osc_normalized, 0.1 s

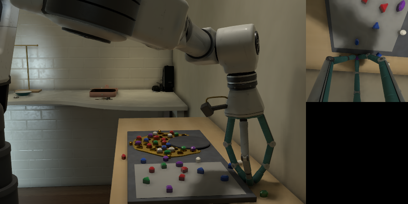R 640 -66 13, 14 2 -99, 30 95 6, 8, tips 0 -11 199, 10 5 199, -9 5 199. Base. Camera 468 -741 301, -6 98 -17, 100 6 0

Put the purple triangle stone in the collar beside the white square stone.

[0.006, 0.001, 0.011, 0.000, 0.000, 0.000, 1.00, 0.000, 0.000, 0.000, 0.000, 0.000, 0.000, 0.000, 0.000, 0.000, 0.000, 0.000, 0.000]
